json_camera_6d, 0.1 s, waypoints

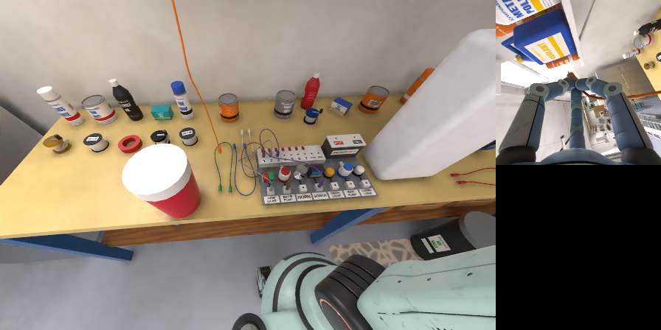R -137 -403 185, -73 -50 45, -46 86 20, 4, tips 0 -16 147, 9 -1 142, -6 0 142. Base. Head -5 55. Camera 639, 0 -57 -82
{"arm": {"position": [-0.137, -0.403, 0.185], "rotation": [0.495, 0.060, 0.867, -0.464, 0.862, 0.205], "gripper": 0.004, "thumb": [0.000, -0.016, 0.147], "index": [0.009, -0.001, 0.142], "middle": [-0.006, 0.000, 0.142]}, "base": [0.000, 0.000, 0.000], "head": [-0.086, 0.958]}

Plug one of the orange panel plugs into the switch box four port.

{"arm": {"position": [-0.167, -0.403, 0.185], "rotation": [0.498, 0.061, 0.865, -0.459, 0.865, 0.203], "gripper": 0.005, "thumb": [0.000, -0.014, 0.147], "index": [-0.006, -0.004, 0.134], "middle": [0.008, -0.004, 0.134]}, "base": [0.000, 0.000, 0.000], "head": [-0.097, 0.955]}
